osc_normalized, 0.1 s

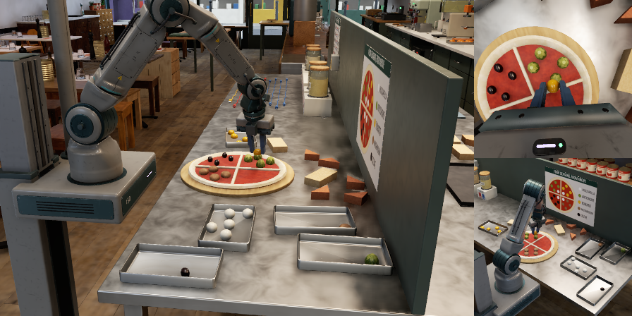R 503 235 83, 7 25 -97, 97 -26 1, 26. Base. Camera 607 -1195 564, -11 94 -34, 99 12 0

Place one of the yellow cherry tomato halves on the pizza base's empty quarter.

[0.017, -0.072, -0.063, 0.000, 0.000, 0.000, 0.56, 0.000, 0.000, 0.000]
